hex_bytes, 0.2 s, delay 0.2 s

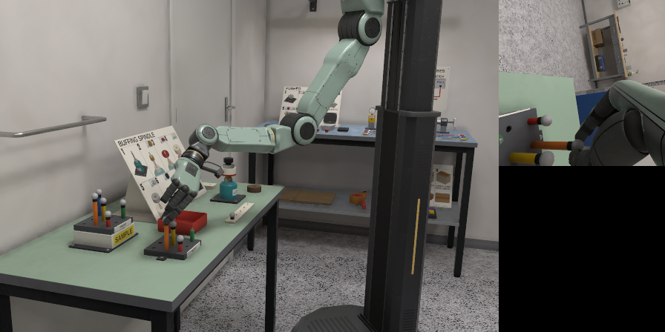R -214 414 1289, -56 81 -19, 24 -6 -97, 3, tips 18 41 148, 21 72 150, 8 53 77, -14 51 68. Base. Camera 523, 0 21 98, 100 -2 0

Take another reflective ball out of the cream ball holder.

7E28057D57ED80B817FFF8107EC80A7F382780880080D7F5800800800800800800
